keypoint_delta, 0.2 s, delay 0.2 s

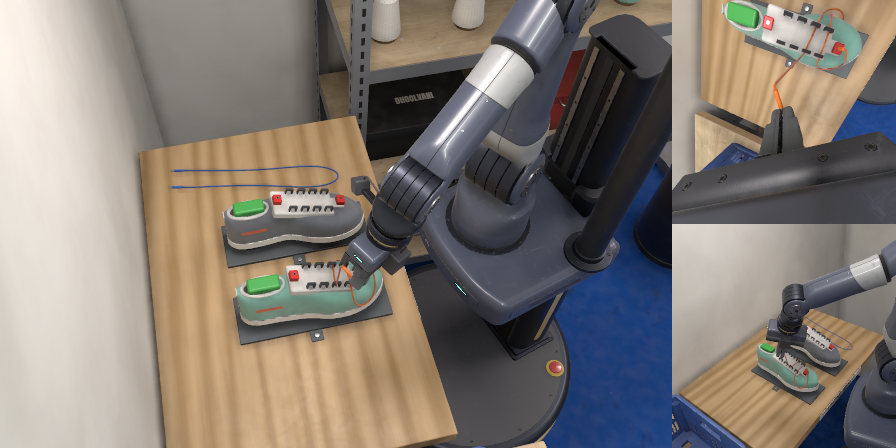R 36 996 574, -29 96 -7, 65 25 72, 2. Base. Camera 1239, 0 83 56, 100 0 0

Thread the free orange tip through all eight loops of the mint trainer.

R502395508511503499491497501
